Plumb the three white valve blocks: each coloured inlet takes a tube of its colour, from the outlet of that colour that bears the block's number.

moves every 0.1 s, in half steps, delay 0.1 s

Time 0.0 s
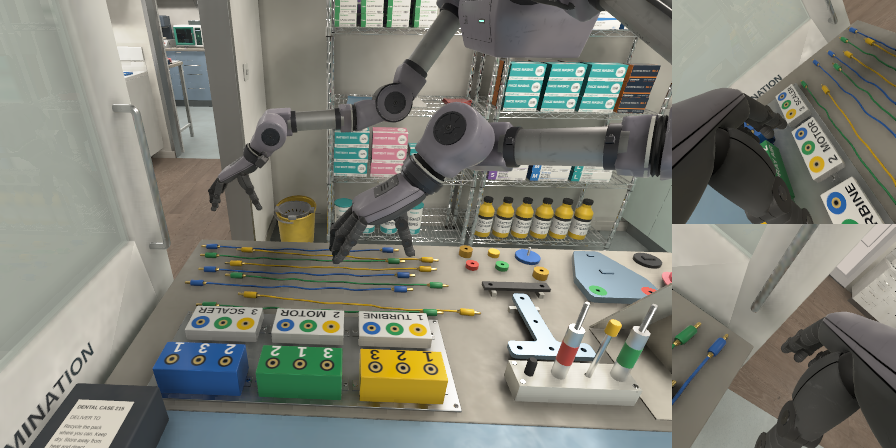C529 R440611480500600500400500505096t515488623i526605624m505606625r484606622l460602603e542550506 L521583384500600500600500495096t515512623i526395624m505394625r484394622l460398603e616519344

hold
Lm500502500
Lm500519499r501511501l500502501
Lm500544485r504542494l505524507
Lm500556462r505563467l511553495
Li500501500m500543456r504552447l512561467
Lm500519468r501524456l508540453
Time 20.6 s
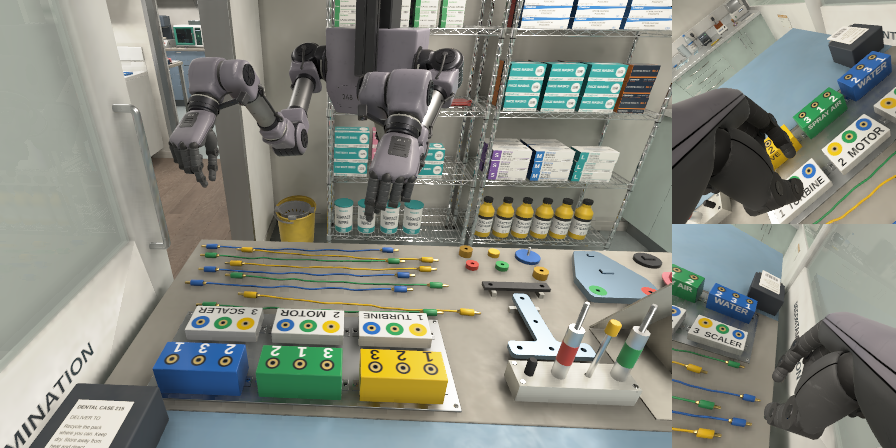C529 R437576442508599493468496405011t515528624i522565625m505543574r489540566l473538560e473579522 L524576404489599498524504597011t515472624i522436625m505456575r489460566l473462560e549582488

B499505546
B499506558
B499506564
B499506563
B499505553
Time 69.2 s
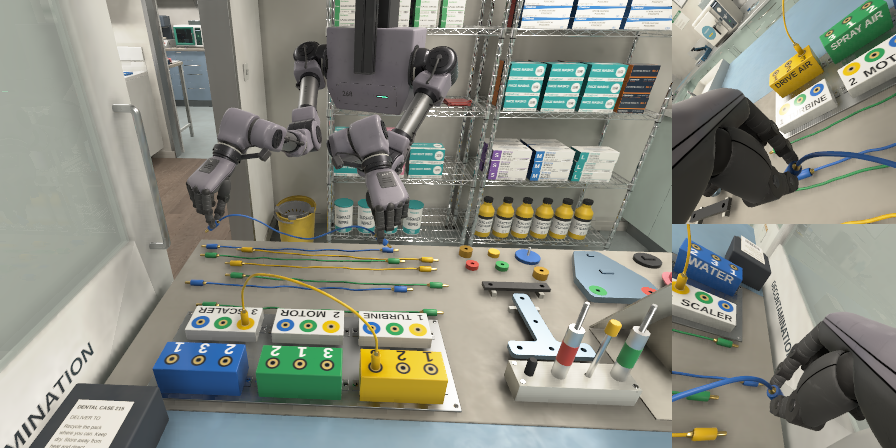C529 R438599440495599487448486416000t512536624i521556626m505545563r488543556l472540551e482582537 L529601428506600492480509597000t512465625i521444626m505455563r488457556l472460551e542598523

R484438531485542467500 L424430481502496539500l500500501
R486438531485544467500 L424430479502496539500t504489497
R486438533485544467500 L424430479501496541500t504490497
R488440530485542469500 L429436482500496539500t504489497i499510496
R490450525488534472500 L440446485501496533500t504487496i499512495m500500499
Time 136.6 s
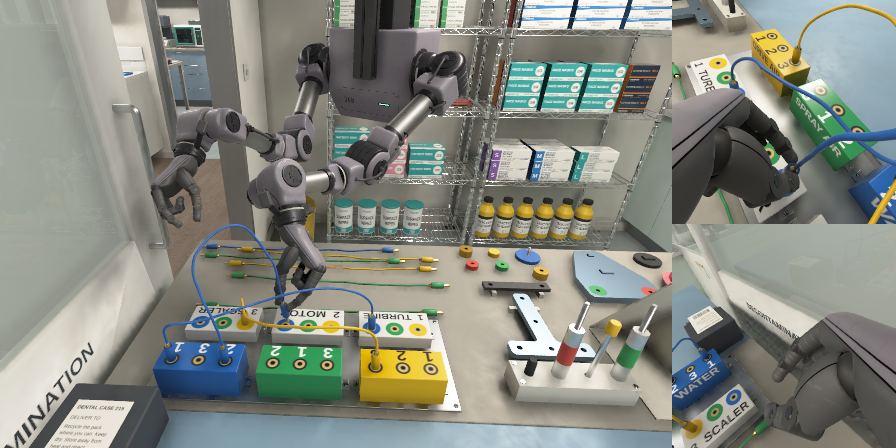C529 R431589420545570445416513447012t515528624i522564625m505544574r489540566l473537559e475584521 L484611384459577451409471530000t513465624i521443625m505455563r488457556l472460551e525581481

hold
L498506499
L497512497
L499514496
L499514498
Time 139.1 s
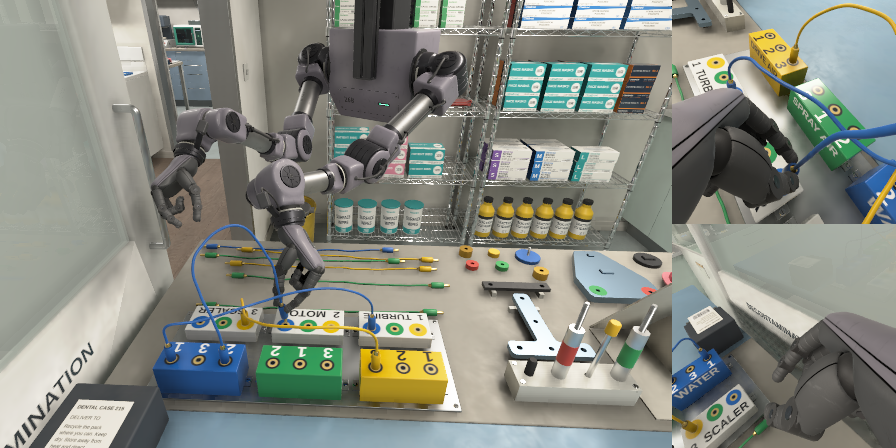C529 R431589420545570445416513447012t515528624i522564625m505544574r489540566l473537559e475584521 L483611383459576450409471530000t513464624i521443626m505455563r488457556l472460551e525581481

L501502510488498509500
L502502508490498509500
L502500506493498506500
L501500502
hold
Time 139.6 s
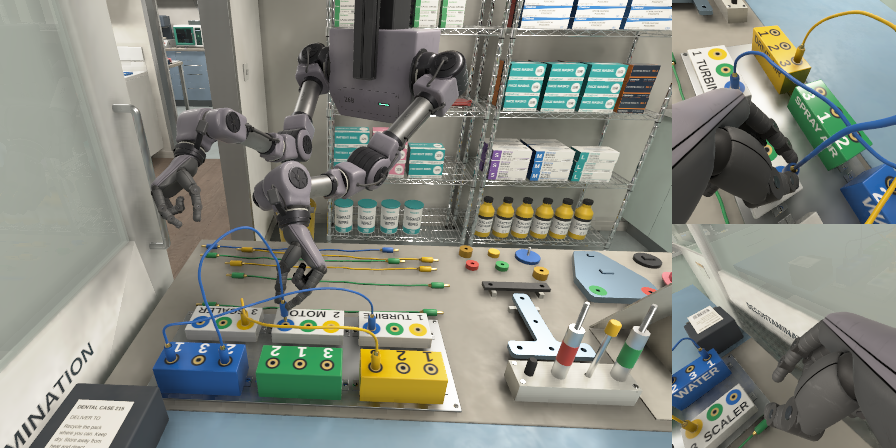C529 R431589420545570445416513447012t515528624i522564625m505544574r489540566l473537559e475584521 L484611385455569443411467531000t513464624i521443626m505455563r488457556l472460551e526587486

hold
hold
hold
hold
L505506496
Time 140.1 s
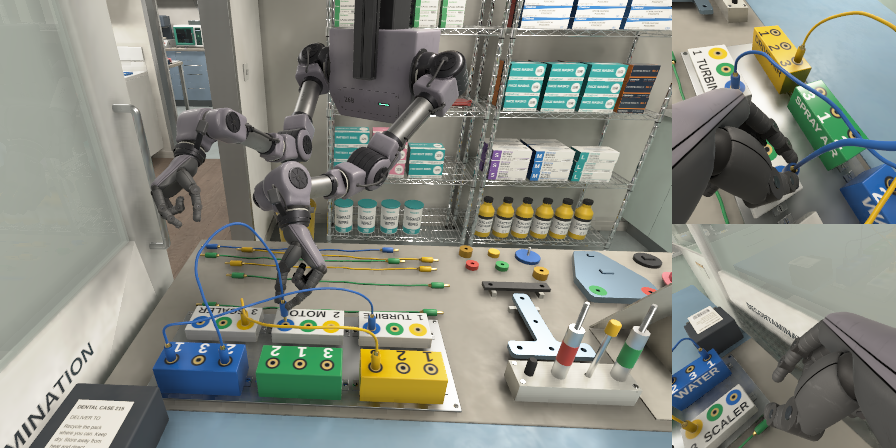C529 R431589420545570445416513447012t515528624i522564625m505544574r489540566l473537559e475584521 L484611385455569443411467531000t513464624i521443626m505455563r488457556l472460551e526587486

L509512494
L509518494t502491497
L501516498
L500514500
L500508500
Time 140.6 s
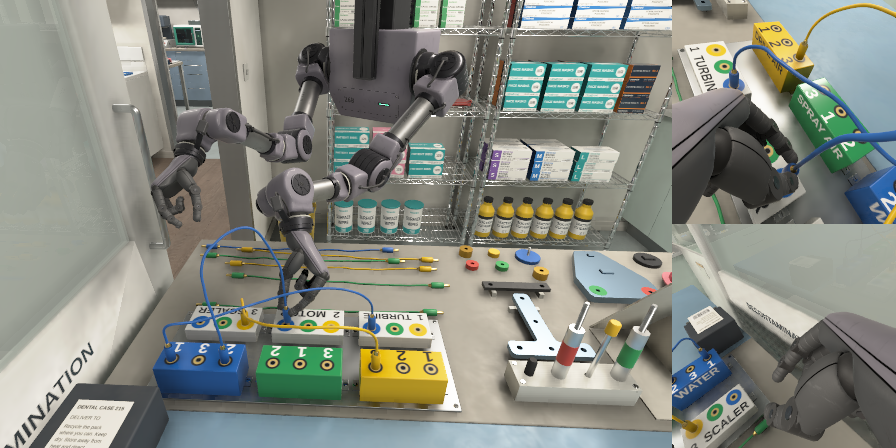C529 R431589420545570445416513447012t515528624i522564625m505544574r489540566l473537559e475584521 L485614384455569443411467531000t512465624i521444626m505455563r488457556l472460551e527588486

Lt503489497i499509496
Lt503487496i499511495
L501506502t503485496i499513495
Lt504483494i499515494
Lt504480493i499517493
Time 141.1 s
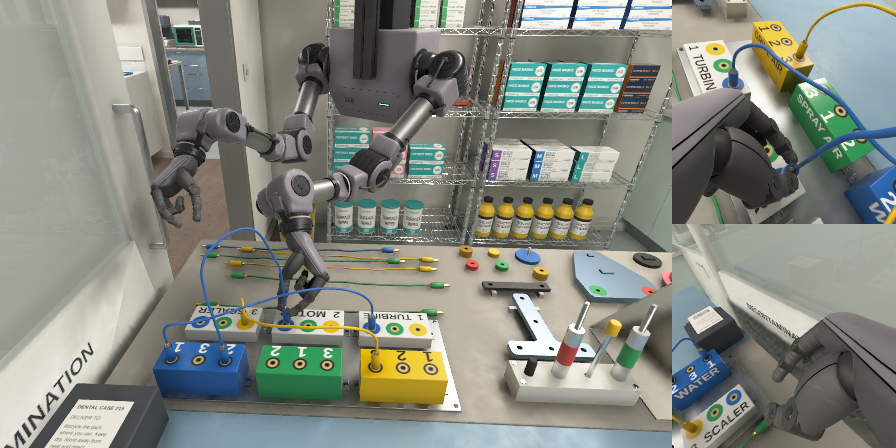C529 R431589420545570445416513447012t515528624i522564625m505544574r489540566l473537559e475584521 L485614384455568443411467531000t512465624i521444625m505455563r488457556l472460551e528588486

L500500500t504479493i498518492
L500494500
L500488500
L500482500t506487496i499513495
L498486501t506493498i499508497
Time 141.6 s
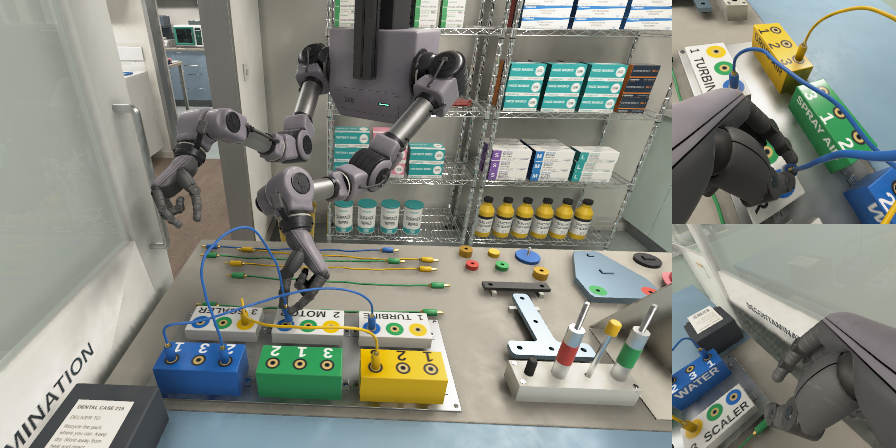C529 R431589420545570445416513447012t515528624i522564625m505544574r489540566l473537559e475584521 L485613384455569443411467531000t510463624i521444625m505455563r488457556l472460551e527588485

hold
L500498500
hold
hold
hold
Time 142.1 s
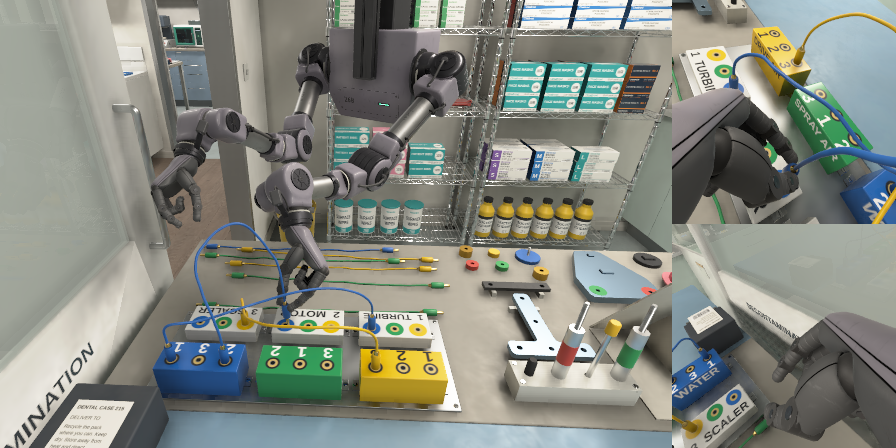C529 R431589420545570445416513447012t515528624i522564625m505544574r489540566l473537559e475584521 L485611384455569443411467531000t512465624i521443626m505455563r488457556l472460551e527587485

hold
hold
hold
hold
hold
L502506499
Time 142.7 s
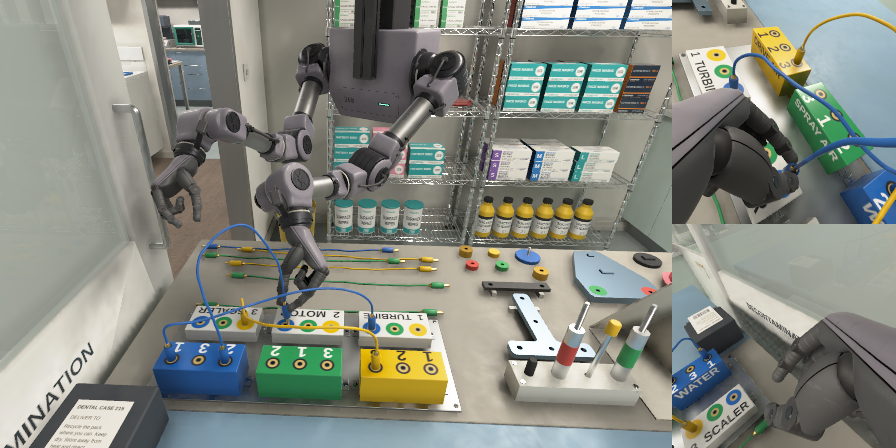C529 R431589420545570445416513447012t515528624i522564625m505544574r489540566l473537559e475584521 L485611384455569443411467531000t512465624i521443626m505455563r488457556l472460551e527587485

L504512501
L504516501
L502514499
L499512498
L500508500
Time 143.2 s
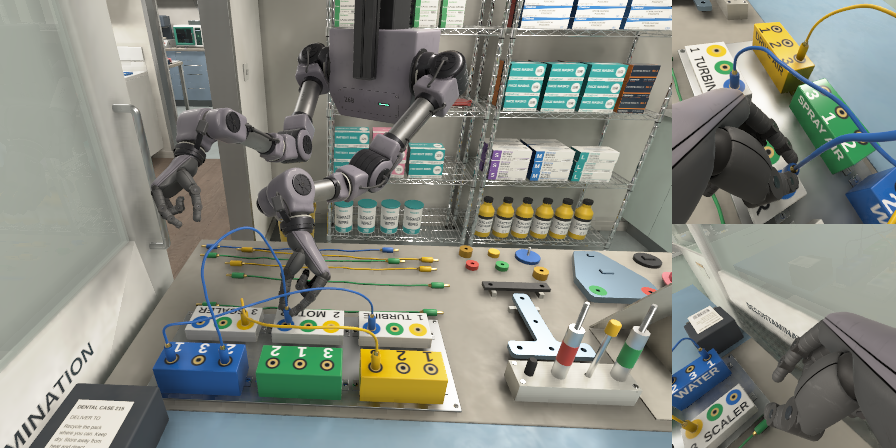C529 R431589420545570445416513447012t515528624i522564625m505544574r489540566l473537559e475584521 L485614384455569443411467531000t513465624i521444625m505455563r488457556l472460551e528588486

Lt503489497i499510496
Lt503487496i499511496
Lt503484495i499513495
Lt503482494i499515494
Lt504480493i499517492
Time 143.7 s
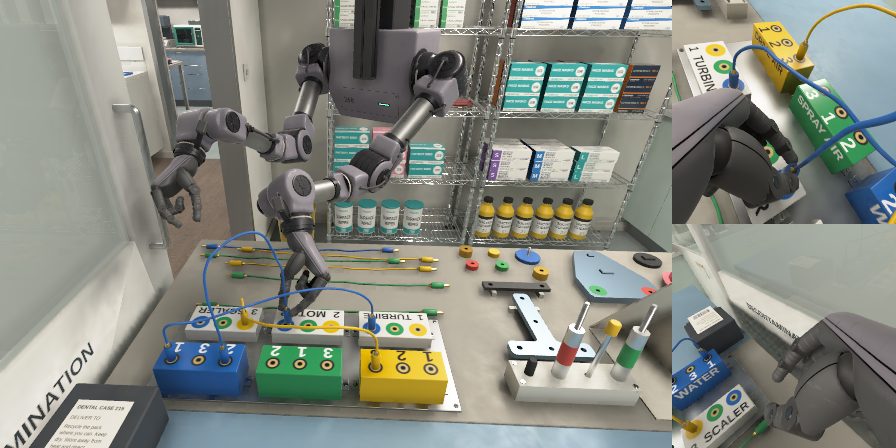C529 R431589420545570445416513447012t515528624i522564625m505544574r489540566l473537559e475584521 L485614383455568443411467531000t512465624i521444625m505455563r488457556l472460551e528589486

L500502500t505479492i499518491
L500496500
L500488500i499517492
L500480500t506481494i499516493
Lt506488496i499510496
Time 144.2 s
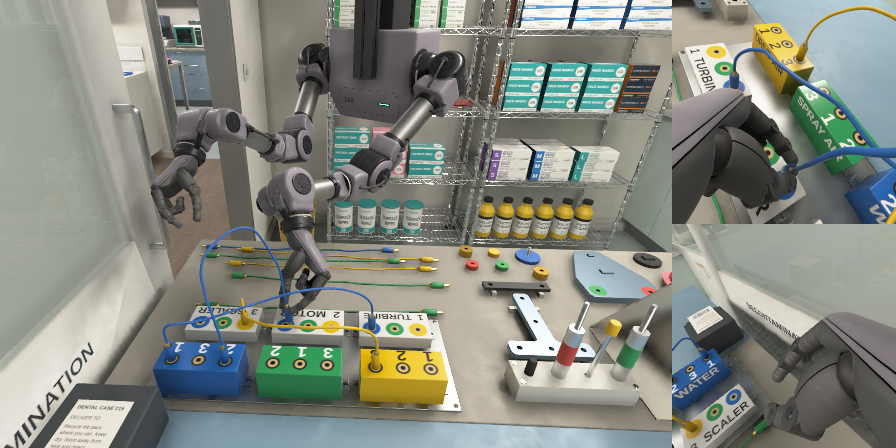C529 R431590420545570445416513447012t515528624i522564625m505544574r489540566l473537559e475584521 L485613384455569443411467531000t511464624i521445625m505455563r488457556l472460551e528588485

L500494500t506491498i500507498
hold
Lt504491498i499509497
hold
hold
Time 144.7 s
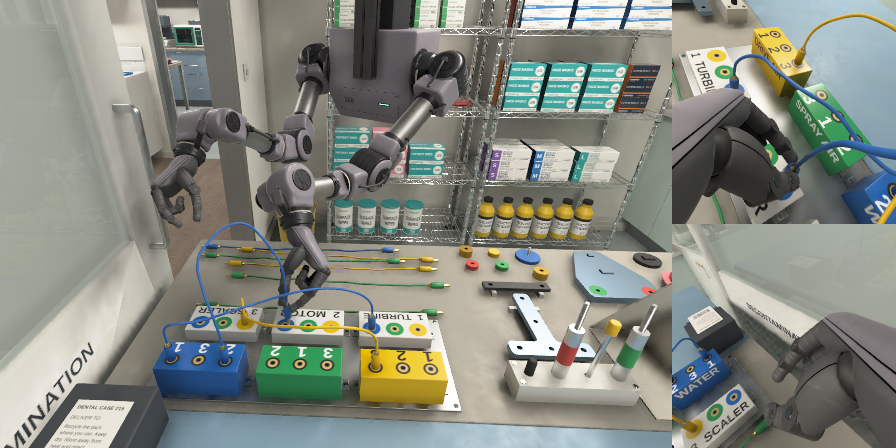C529 R431589420545570445416513447012t515528624i522564625m505544574r489540566l473537559e475584521 L485611384455569443411467531000t513464624i521443626m505455563r488457556l472460551e527588485

hold
hold
hold
hold
L496504499
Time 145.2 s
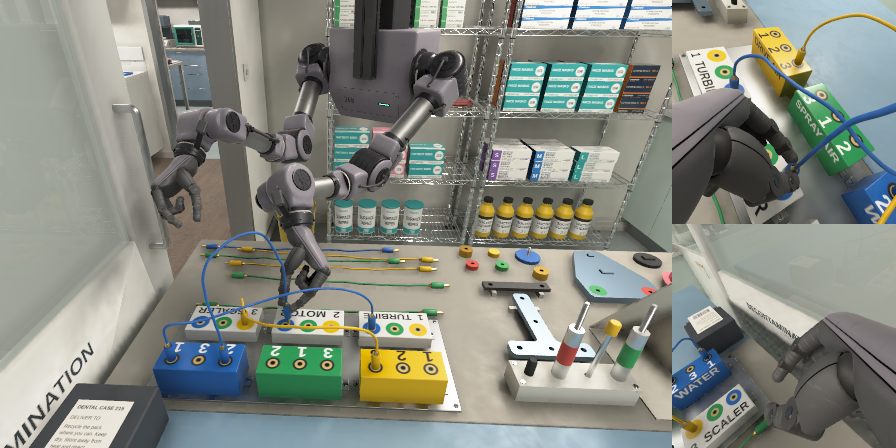C529 R431589420545570445416513447012t515528624i522564625m505544574r489540566l473537559e475584521 L485611384455569443411467531000t513465625i521443626m505455563r488457556l472460551e527588485

L491510498
L493514498
L498514499
L500512500
L500508500
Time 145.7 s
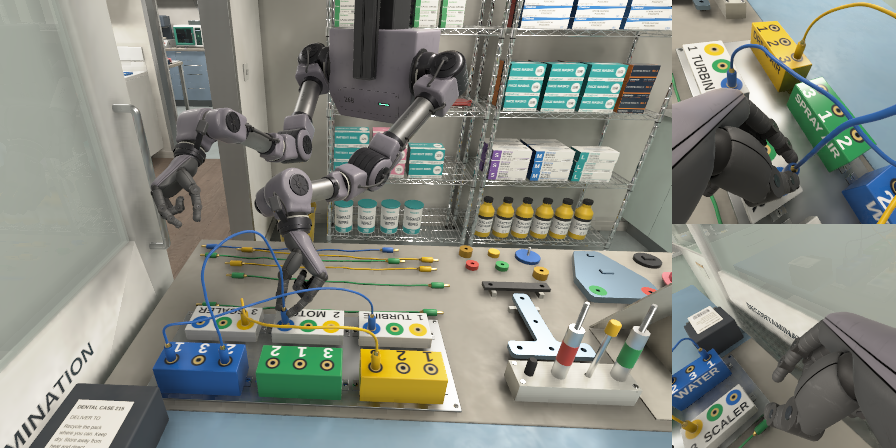C529 R431589420545570445416513447012t515528624i522564625m505544574r489540566l473537559e475584521 L484614383455569443411467531000t513465625i521443626m505455563r488457556l472460551e527587485

Lt501489497i499510496
Lt502487496i499512495
Lt502485495i499514494
Lt503483494i499515494
Lt504480492i499517492
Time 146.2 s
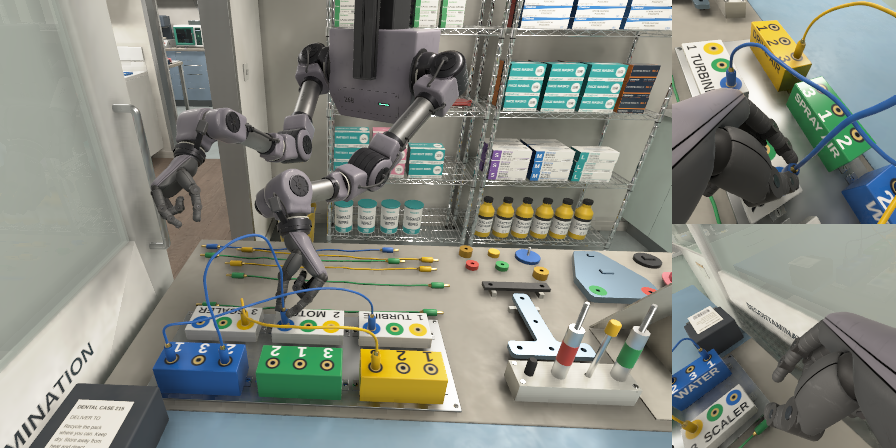C529 R431589420545570445416513447012t515528624i522564625m505544574r489540566l473537559e475584521 L484614383455568443411467531000t512465625i521444625m505455563r488457556l472460551e527587485

L501500502t504479492i498518492
L500494500
L500486500
L499480498t506487496i499513495
Lt507492498i500508497
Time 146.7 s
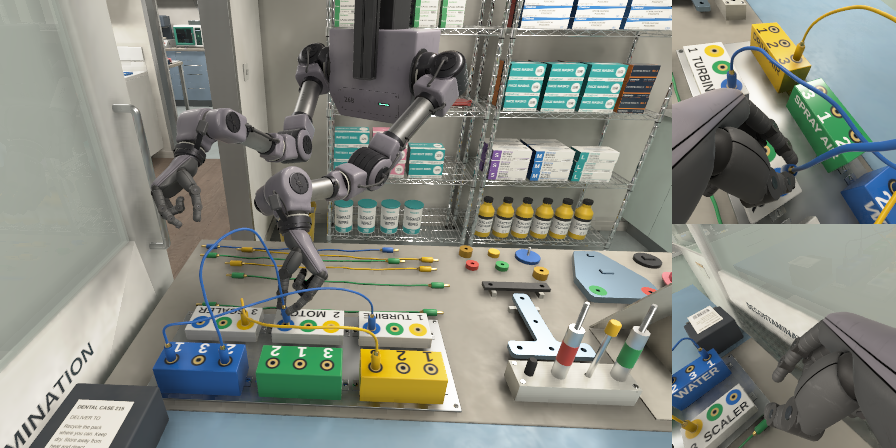C529 R431590420545570445416513447012t515528624i522564625m505544574r489540566l473537559e475584521 L484613383455569443411467531000t510463624i521444625m505455563r488457556l472460551e527587485

L498494501
hold
L500498500
hold
hold
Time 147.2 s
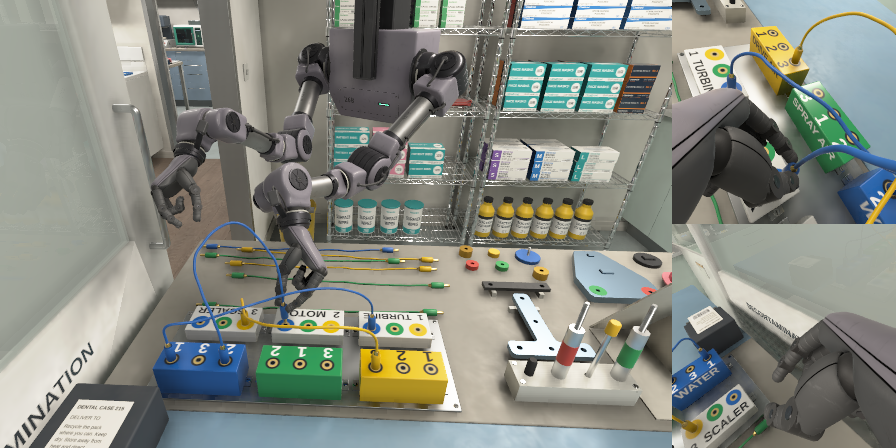C529 R431589420545570445416513447012t515528624i522564625m505544574r489540566l473537559e475584521 L484611383455569443411467531000t513464624i521443626m505455563r488457556l472460551e527586485

hold
Lt502491497
L501500498
hold
hold
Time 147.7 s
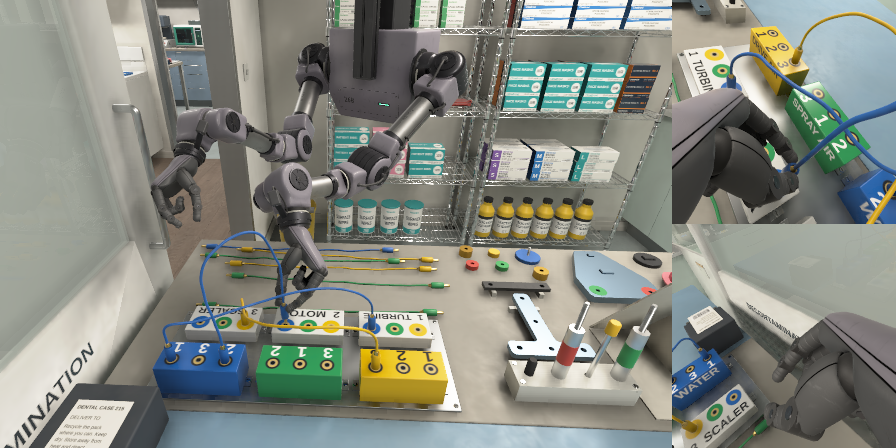C529 R431589420545570445416513447012t515528624i522564625m505544574r489540566l473537559e475584521 L484611383455569443411467531000t512464624i521443626m505455563r488457556l472460551e527586485

hold
hold
hold
hold
hold
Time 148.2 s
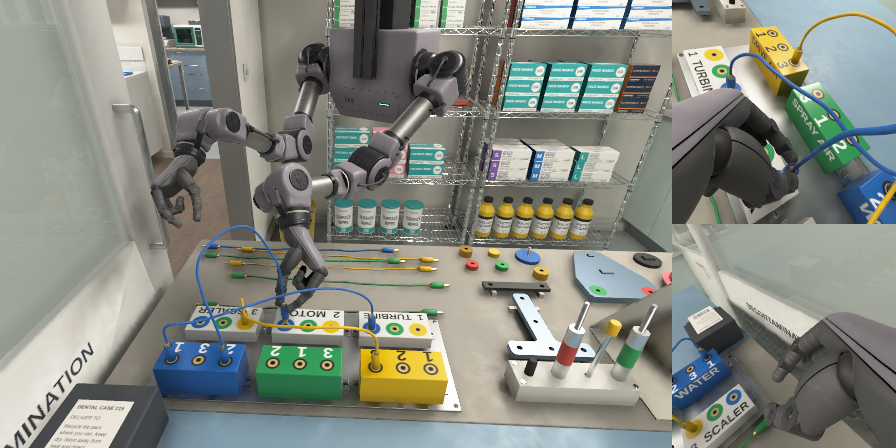C529 R431589420545570445416513447012t515528624i522564625m505544574r489540566l473537559e475584521 L484611383455569443411467531000t512464624i521443626m505455563r488457556l472460551e527586484

hold
L496506509
L494512516
L495516514
L499516504
L499510498
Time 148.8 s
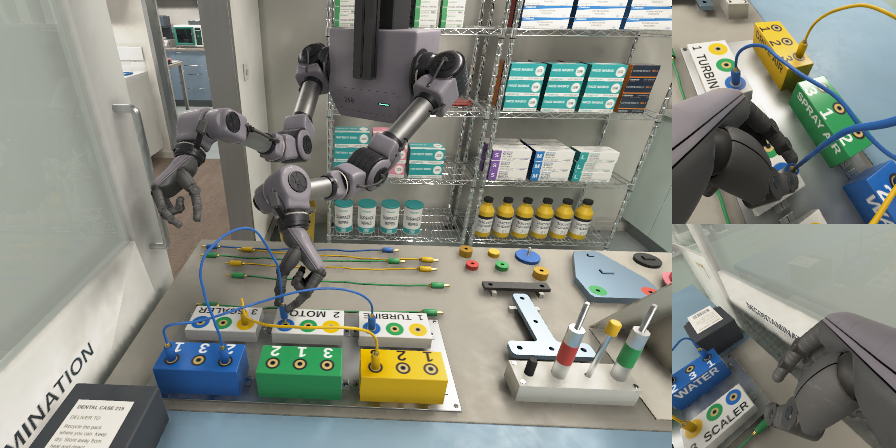C529 R431589420545570445416513447012t515528624i522564625m505544574r489540566l473537559e475584521 L483613385455569443411467531000t512464624i521443626m505455563r488457556l472460551e527588486

L500508500
hold
hold
hold
L502506499t503489497i499510496
L502510499t503488497i499511496
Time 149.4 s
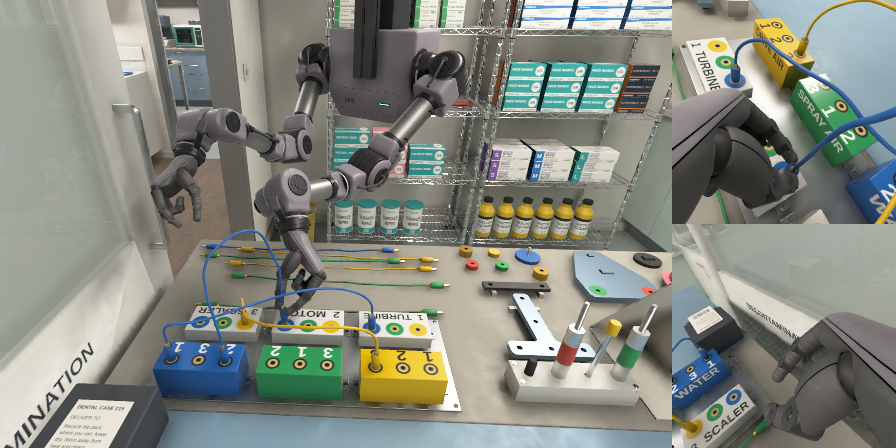C529 R431589420545570445416513447012t515528624i522564625m505544574r489540566l473537559e475584521 L483615385455569443411467531000t512465624i521443625m505455563r488457556l472460551e527588486

L502514501
L502516501t504485495i499513494
L503518503t504482494i499515493
L502518501t504479492i499518492
L503520503t504477491i498519491
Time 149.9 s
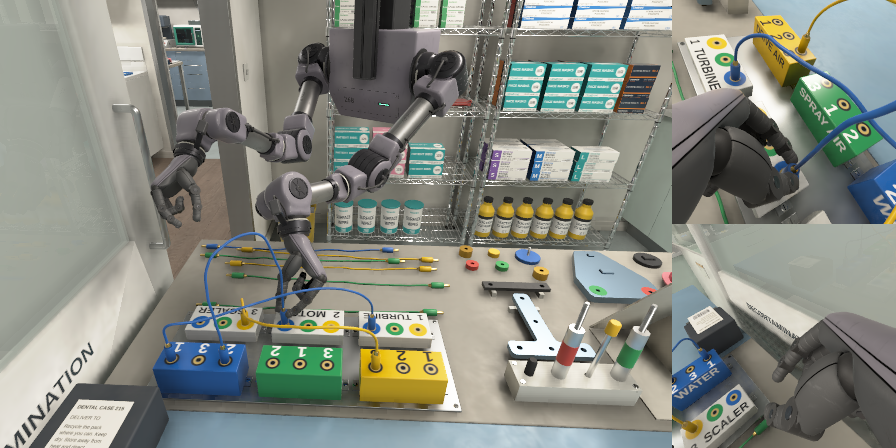C529 R431589420545570445416513447012t515528624i522564625m505544574r489540566l473537559e475584521 L484616385455568443411467531000t513465624i521445625m505455563r488457556l472460551e527589487

L503522503t505474490i498521490
Lt505473489i498522489
hold
Lt505474489
hold
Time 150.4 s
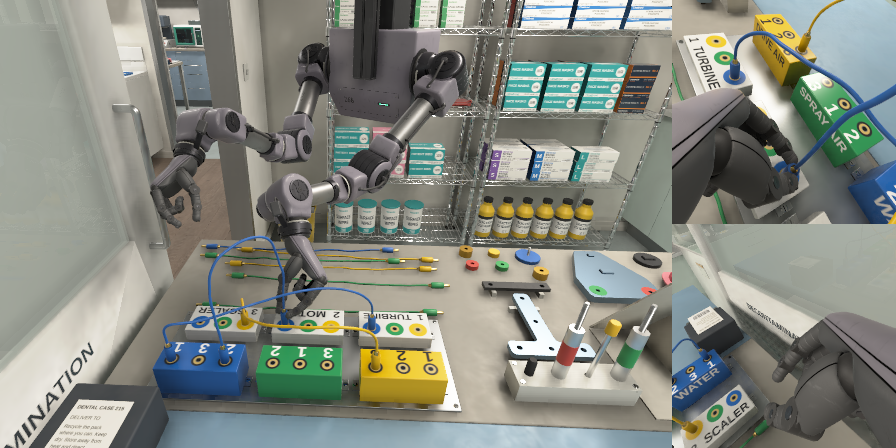C529 R431589420545570445416513447012t515528624i522564625m505544574r489540566l473537559e475584521 L484617385454568442411467531000t512465624i521445625m505455563r488457556l472460551e528589487

hold
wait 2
L501512502t503486496i499511496
L501506502t500500501i500501500
L501500502500500492500t500501500i500499500
L498496501494500487500
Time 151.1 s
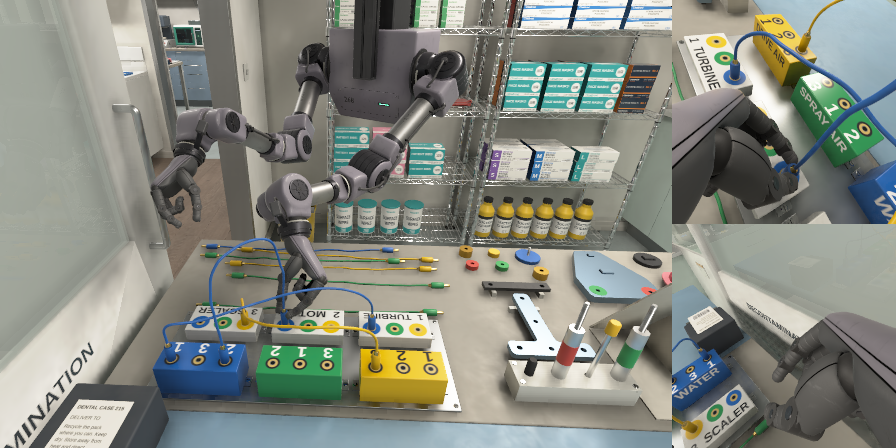C529 R431589420545570445416513447012t515528624i522564625m505544574r489540566l473537559e475584521 L484617385455568443411467531001t511466624i521445625m505455563r488457556l472460551e527589487

L494490502491500484500t500500499i500499500
L496486501491500484500i500499499
L496486499493500483500t501505500i501496500m500500501
L498488499494500485500t502504500i500494500m500501505r500502505l500501504
L498492501495500491500t503503500m500500506r500501505l501502505
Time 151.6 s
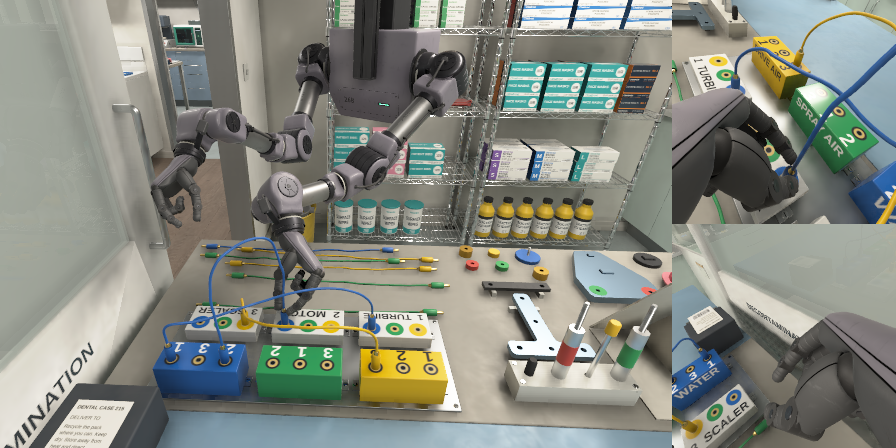C529 R431589420545570445416513447012t515528624i522564625m505544574r489540566l473537559e475584521 L484615385463570439408479533003t511467624i521443625m505455563r488457556l472460551e525587487

Li500497500m500500506r500501505l501502506
Lt502500500m500500506r500501505l500501505
Lm500501505r500501505
Lt501498501i500499501m500501504l500500502
L501502502t501495501i500502501
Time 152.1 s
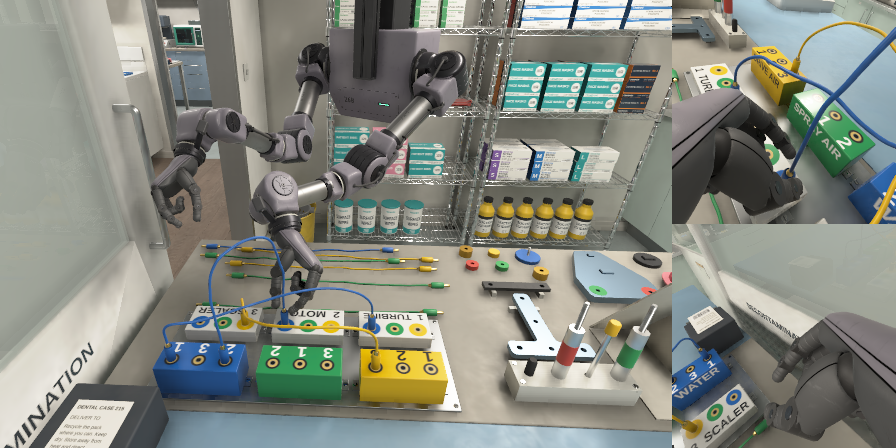C529 R431589420545570445416513447012t515528624i522564625m505544574r489540566l473537559e475584521 L483614385467571437407485533010t515471624i522437625m505456572r489460564l473462559e525586487

Lt500495500i500503500m500500501
L499502502t500494500i499506500
L499502502t500494500i500506500
L501504502t500495500
L500506500t500494500i499506500
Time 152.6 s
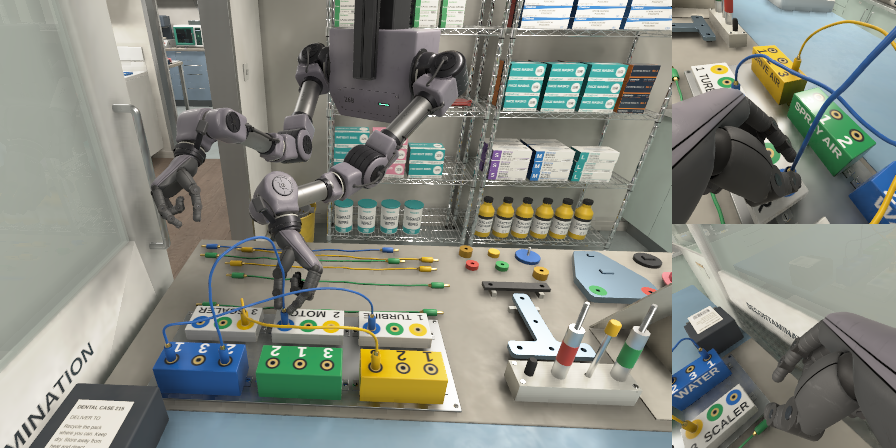C529 R431589420545570445416513447012t515528624i522564625m505544574r489540566l473537559e475584521 L483614385467571437407485533000t515464625i521441626m505457574r489460566l473462559e525586487

L502510499t500499500i500506500
L502512499t500497499i500504499
L502516501t502482494i499516493m500500498r500500499l500500499
L503520503t503468487i498527485m500500497r500500497l500500497
L504524505t505460480i497535478m500500497
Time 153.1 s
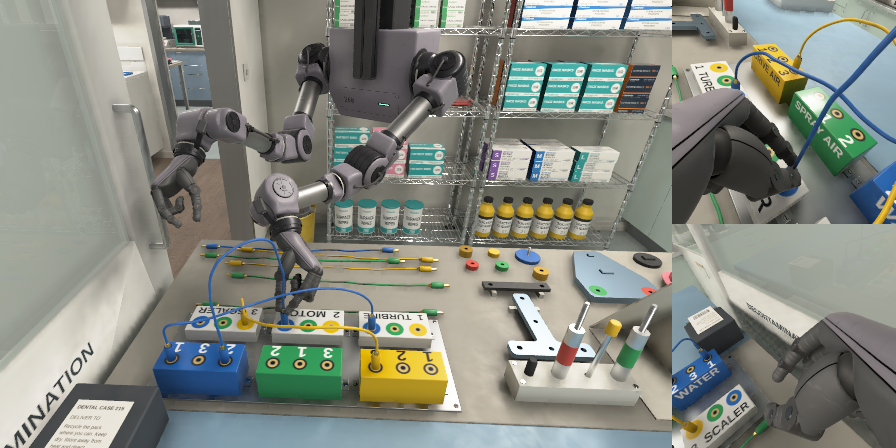C529 R431589420545570445416513447012t515528624i522564625m505544574r489540566l473537559e475584521 L483615385467570437407485533000t515462625i521446626m505457574r489460566l473462559e525587487

L505530505m500500497r500500497
L506536507m500500497r500500497l500500498
L508534506m500500497l500500498
L508538506m500500497r500500497l500500498
L508544506m500500497r500499497l500499498
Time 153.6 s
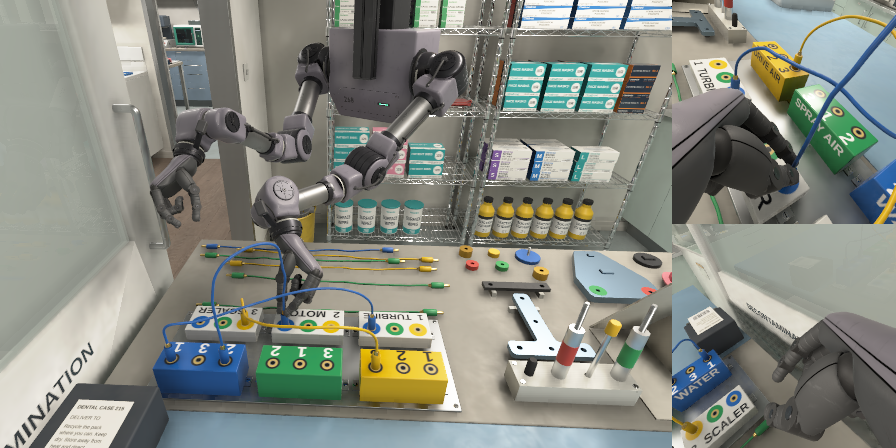C529 R431589420545570445416513447012t515528624i522564625m505544574r489540566l473537559e475584521 L483616385466569436407485533000t515460625i521446626m505457569r489460561l473462555e525588488

hold
L508544508m500500497r500499498l500499498
hold
Lm500499497r500499498l500499498
Li497534479
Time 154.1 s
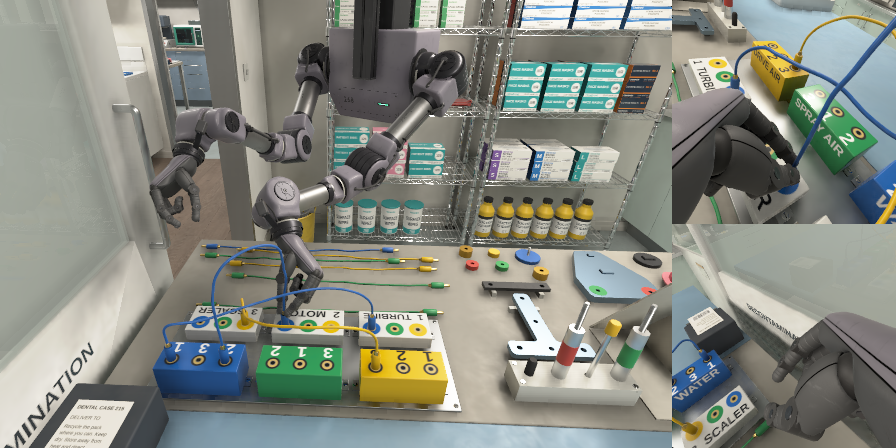C529 R431589420545570445416513447012t515528624i522564625m505544574r489540566l473537559e475584521 L483616385465568436407484534000t515460625i521446626m505456564r488458557l473461552e526588488

L506536507t504468484i498530483r500499499l500499499
L505526505t503471487i498527486m500499499l500499499
L505518503t503473489i498524488
L502508501t502475490i498523489
L502500499t502476490i498522489
L501492498t502477491i498522490
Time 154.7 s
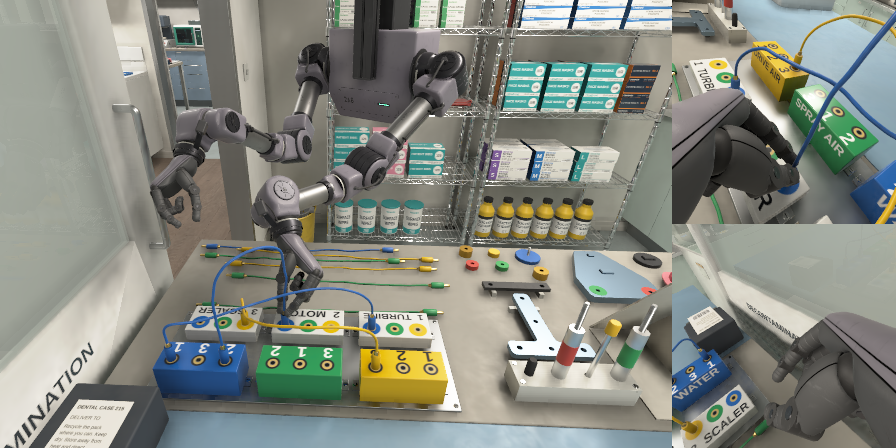C529 R431589420545570445416513447012t515528624i522564625m505544574r489540566l473537559e475584521 L483616385466570437407485533000t515460625i521446626m505455562r488457556l472460551e525587487

L501490498t503478491i498521490
L501490498
Lt504480492
Li498520491
hold
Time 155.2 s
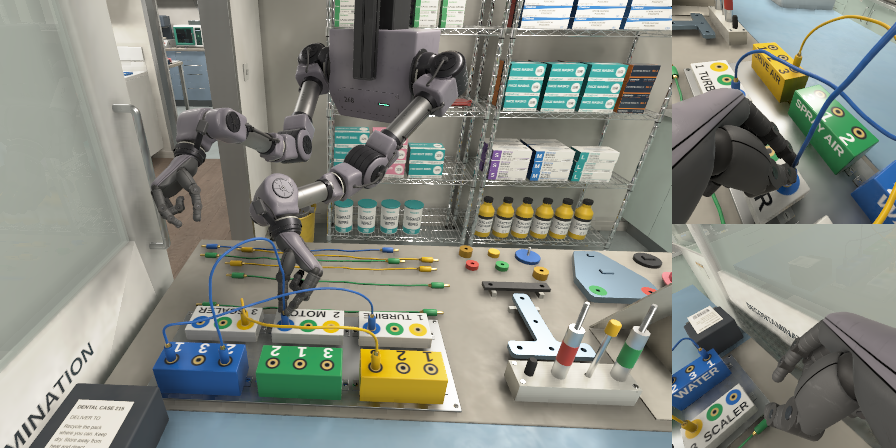C529 R431589420545570445416513447012t515528624i522564625m505544574r489540566l473537559e475584521 L483615385467571438407485533000t513458624i521445626m505455562r488457556l472460550e525586486

hold
hold
hold
R497498497503498503500 L501496498t505484494i499518492m500500501l500500501
R493494498506496507500 L499498498t504497498i500508496m500501505r500501504l500501504
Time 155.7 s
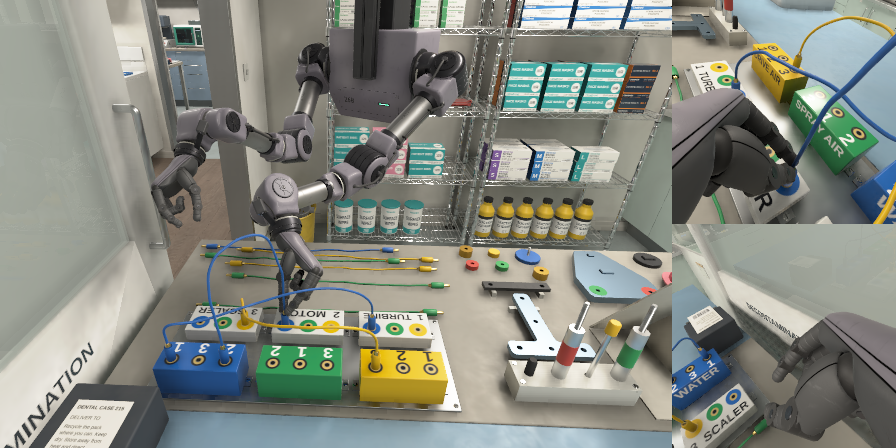C529 R431589420545570445416513447012t515528624i522564625m505544574r489540566l473537559e475584521 L483615385467571438407485533000t512456624i521445626m505455562r488457556l472460550e525586486

R487488499509494512500 Lt503512501i500495499m500502510r500503507l501502506
R485486500510494514500 L499498498t503517501i501490499m500500508r500501506l500501506
R485484498511494516500 L500498500t503518501i501488500m500500506r500501506l500501505
R485484498512492515500 L501498504t502512501m500500504r500500504
R485484500513492517500 L506492513t500504500i500497500l500501502
